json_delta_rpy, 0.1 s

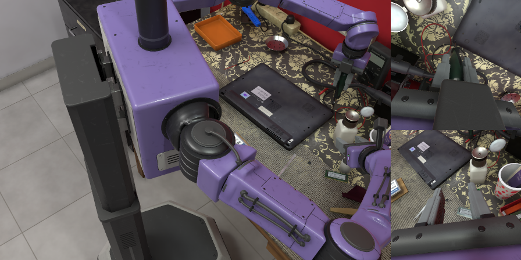R 511 -168 178, 20 79 -58, 97 -24 0, 42. L 630 49 160, 0 -1 -100, -63 78 0, 23. Base. Camera -107 -685 1096, 21 59 -78, 94 -34 -1

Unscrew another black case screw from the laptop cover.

{"left": {"position": {"x": 1.2, "y": -0.6, "z": 0.0}, "rotation": {"roll": 0.5, "pitch": 0.0, "yaw": 12.7}, "grip": 0.00}}
